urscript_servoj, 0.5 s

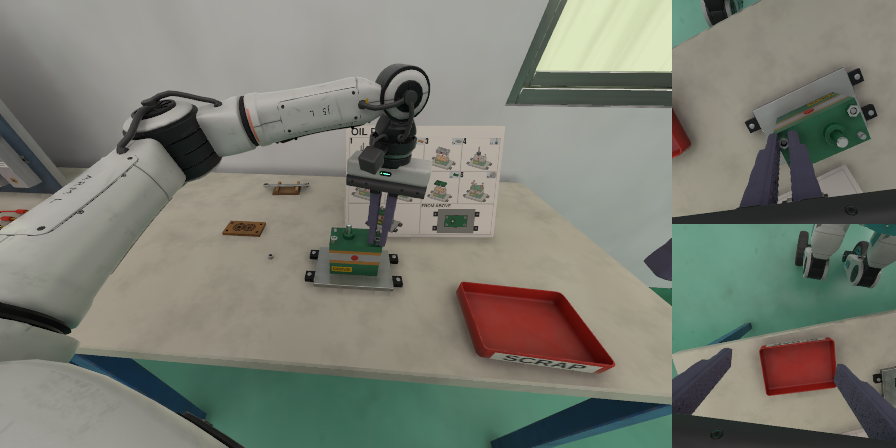R joints 145 47 -116 96 -52 103 -135, 400 -259 273, 0 1 -100, 0 100 1, 128. L joints 101 23 -87 83 -80 99 -117, 498 94 123, 0 0 -100, -4 100 0, 12. Torso joints 298. Base. Head 24 38. Camera 149 35 429, 72 32 -62, 40 -92 0
servoj([2.5385, 0.8171, -2.0301, 1.6803, -0.9096, 1.7930, -2.3539]) # right
rq_move(0) # right
servoj([1.7693, 0.3997, -1.5107, 1.4429, -1.4005, 1.7278, -2.0394]) # left
rq_move(231) # left
set_torso([0.298])
set_base([0.000, 0.000, 0.0000])
set_head([0.4136, 0.6684])

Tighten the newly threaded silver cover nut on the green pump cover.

servoj([1.7486, 0.3973, -1.4807, 1.4449, -1.4220, 1.7483, -2.5424]) # left
rq_move(202) # left
set_head([0.4123, 0.6673])
